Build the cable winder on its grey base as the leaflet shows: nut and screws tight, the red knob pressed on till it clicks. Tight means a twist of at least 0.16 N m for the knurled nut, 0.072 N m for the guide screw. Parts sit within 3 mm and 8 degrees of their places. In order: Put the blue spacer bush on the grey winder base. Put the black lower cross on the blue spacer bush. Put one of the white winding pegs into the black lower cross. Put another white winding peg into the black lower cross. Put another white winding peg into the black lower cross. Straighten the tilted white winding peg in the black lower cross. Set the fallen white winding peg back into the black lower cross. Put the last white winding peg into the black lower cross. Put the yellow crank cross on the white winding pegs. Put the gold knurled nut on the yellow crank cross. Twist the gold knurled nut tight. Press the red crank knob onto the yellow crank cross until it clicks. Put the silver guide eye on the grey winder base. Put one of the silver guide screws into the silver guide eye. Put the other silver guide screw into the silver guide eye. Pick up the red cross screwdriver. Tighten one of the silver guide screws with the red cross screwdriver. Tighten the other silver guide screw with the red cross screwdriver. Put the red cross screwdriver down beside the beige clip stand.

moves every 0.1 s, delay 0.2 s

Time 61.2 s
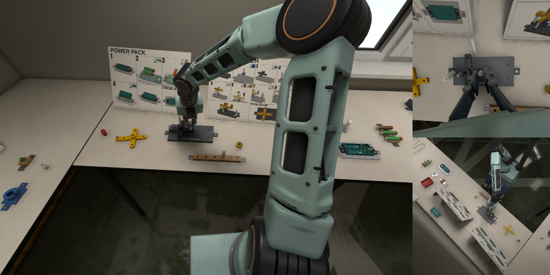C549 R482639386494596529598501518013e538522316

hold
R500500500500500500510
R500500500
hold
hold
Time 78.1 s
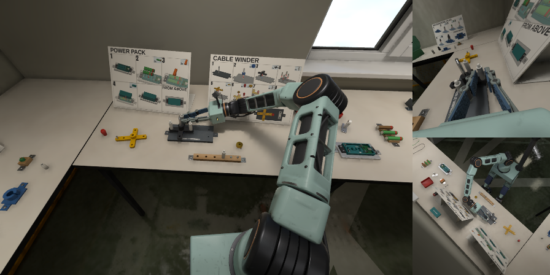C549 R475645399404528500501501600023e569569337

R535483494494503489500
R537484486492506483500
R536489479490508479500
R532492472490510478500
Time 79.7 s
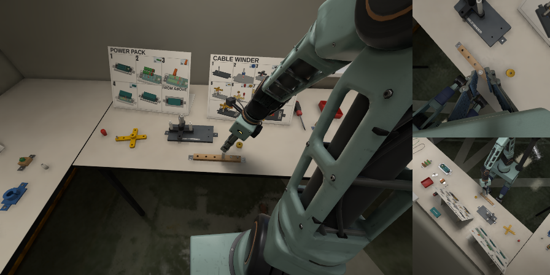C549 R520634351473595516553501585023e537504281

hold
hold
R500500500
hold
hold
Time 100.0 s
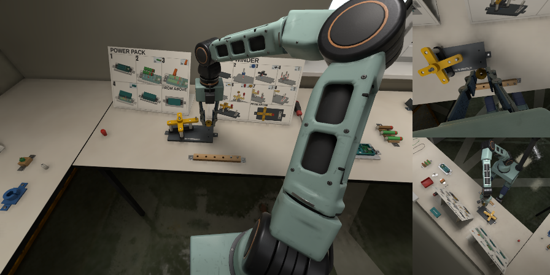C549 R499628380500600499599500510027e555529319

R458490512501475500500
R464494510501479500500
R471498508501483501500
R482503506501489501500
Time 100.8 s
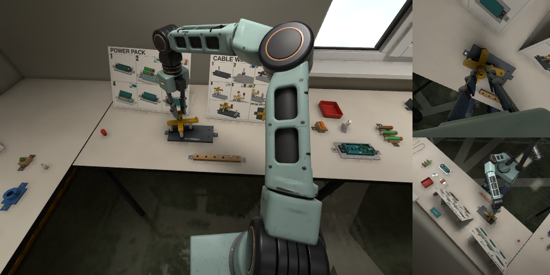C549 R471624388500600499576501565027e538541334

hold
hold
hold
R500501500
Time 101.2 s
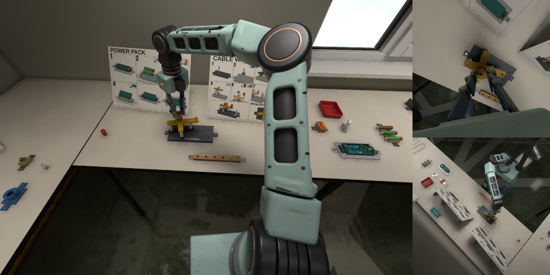C549 R470624388500600499576501565027e537541334

R500503501
R500505501
R500506500
R500505499
R500503500
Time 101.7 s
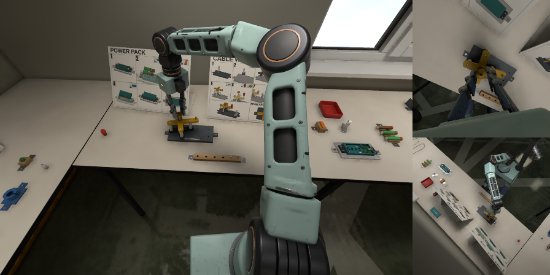C549 R470626388500600499576501565027e537542334

R500502500
hold
hold
R499499501500522500500
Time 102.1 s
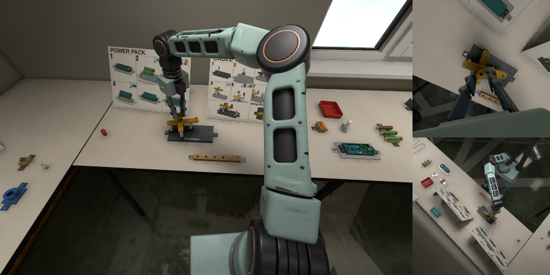C549 R470627388500600499576500565027e538542334

R499499501500545500500
R499499501500553500500e494490494
R500499500500553500500
R500499500500553500500
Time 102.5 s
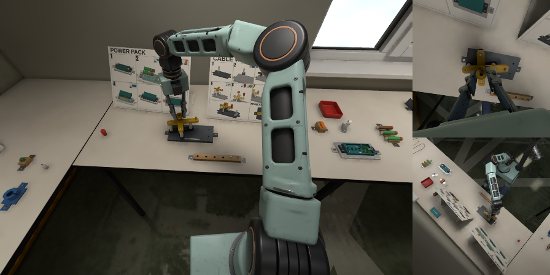C549 R470627388500600499596500528027e536540333

R500499500500552499500
R500499500500554499500
R500499501500553499500
R500499501500552499500e490494494
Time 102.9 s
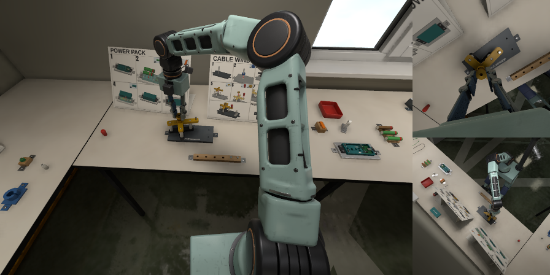C549 R470628388499600499586500450026e532536330

R500499501500553499500
R500499501500554499500
R500499500500553499500
R500499501500552499500
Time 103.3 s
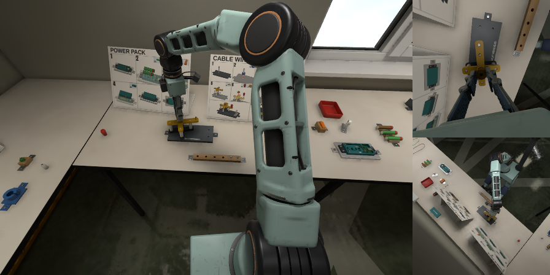C549 R470627388499600499523499403026e528532327

R500499501499552499500
R500499501499553499500
R500499500499554499500
R500499500500553499500e491497495
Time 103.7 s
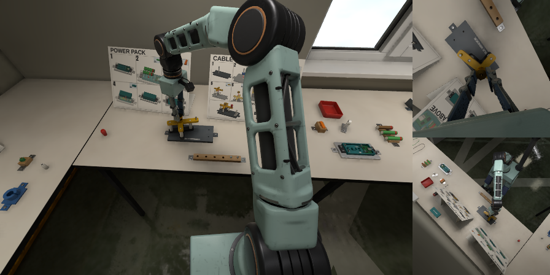C549 R470627389499600499447499415026e522529324

R501499500500552500500
R501499500500554500500
R500499500500553499500
R500499500500553500500
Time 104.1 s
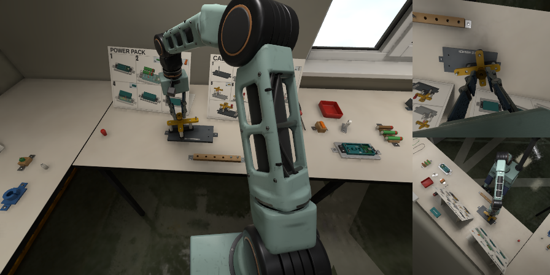C549 R470627388499600500402499480026e518527321

R500499500499553500500
R500499500499553499500
R500499500500553499500
R500499500500553499500
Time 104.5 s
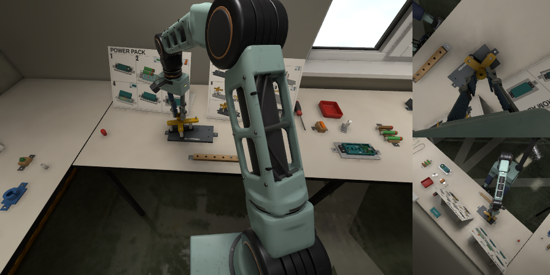C549 R471627389499600499418500557026e513526318

R500499500500553499500
R500499500500553499500
R500499500499553499500
R500499500499553499500
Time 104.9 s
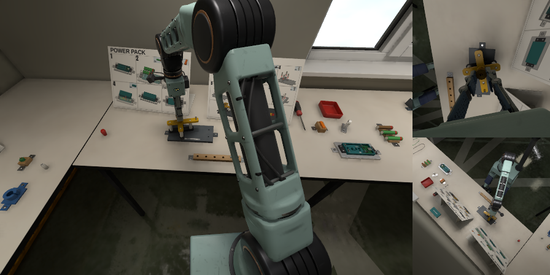C549 R471627388499600500485500599026e507525315

R499499500499553499500e490501497
R499499500499553499500
R499499500499549500500
R500499500499531500500
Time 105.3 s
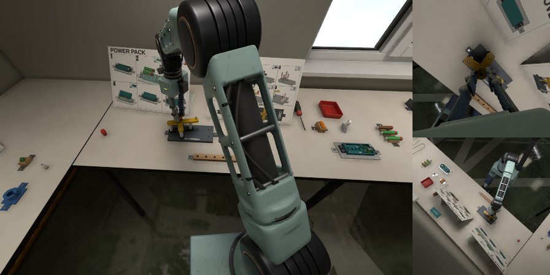C549 R471628388500600500561500579026e503525313

hold
hold
hold
R500499500500500500514
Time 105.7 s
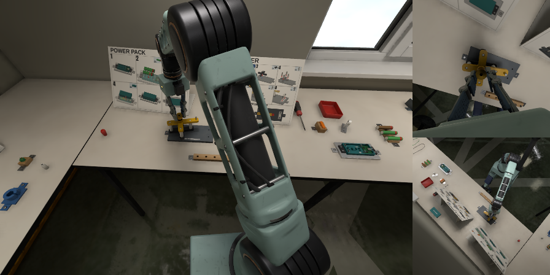C549 R471628388500600500586500552026e500525312

hold
R500500500499500500500
hold
R500501500500487500500
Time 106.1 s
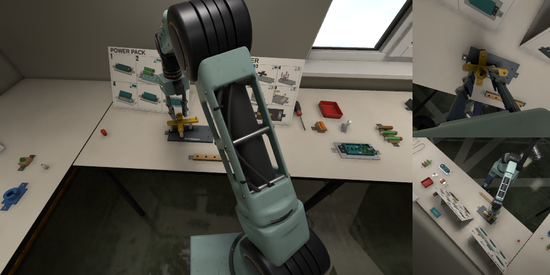C549 R471627389500600500586500551041e500525312

R500501499500463500500
R500500499500446500500
R500500500500441500500
R501500500500441501500
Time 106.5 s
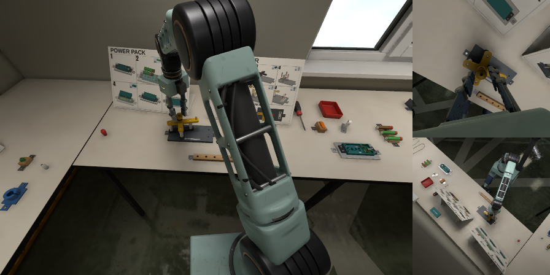C549 R470628388500600499561501579041e501525313

R501500500500440501500
R501500500500441500500
R500500500500441500500e515502508
R500500501500441501500
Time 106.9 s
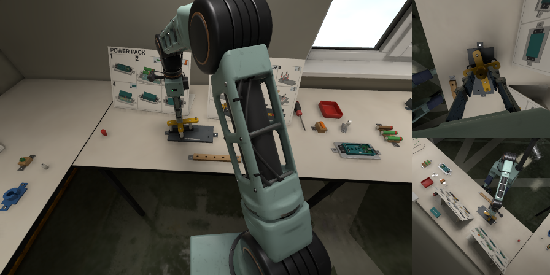C549 R471628388500600499477500597041e506525315

R500500501500441501500
R499500500500441500500
R500500500500441500500
R501500500500442500500
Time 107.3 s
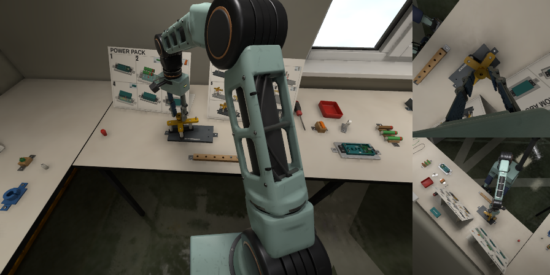C549 R470628389500600499409500542041e512526318

R501500500500441500500
R499500500500440500500e515506509
R500500500500441501500
R500501500499441501500
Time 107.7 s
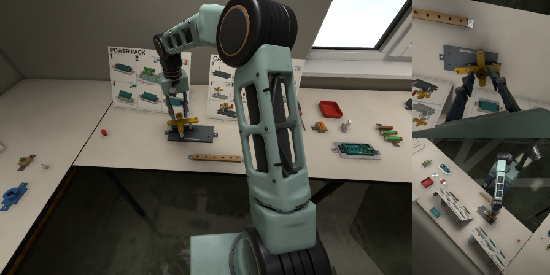C549 R471627389500600500410500456041e517527321

R500500500500442500500
R499500500500441500500
R500500500500441500500
R500500500500441500500
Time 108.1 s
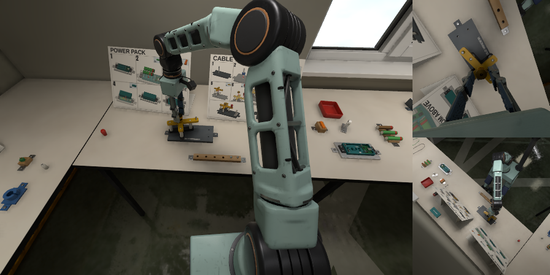C549 R470627389500600499479499402041e524530324

R500500500500442501500
R500500500500442501500e515511509
R500501500500441500500
R500501500500442500500
